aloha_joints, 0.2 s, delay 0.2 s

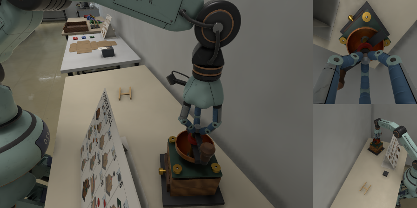R joints 33 45 56 4 72 -32, 536 -348 1005, 0 -1 -100, 100 -3 0, 12, tips 0 -12 146, 12 8 146, -13 8 146. Torso joints 277. Base. Camera 319 -600 1303, 30 76 -57, 93 -37 -1
[0.570, 0.787, 0.976, 0.068, 1.256, -0.554, 0.09, 0.000, -0.012, 0.146, 0.012, 0.008, 0.146, -0.013, 0.008, 0.146, 0.277, 0.000, 0.000, 0.000]

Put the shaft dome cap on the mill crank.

[0.566, 0.784, 0.981, 0.068, 1.253, -0.549, 0.01, 0.000, -0.013, 0.146, 0.013, 0.008, 0.146, -0.014, 0.008, 0.146, 0.277, 0.000, 0.000, 0.000]
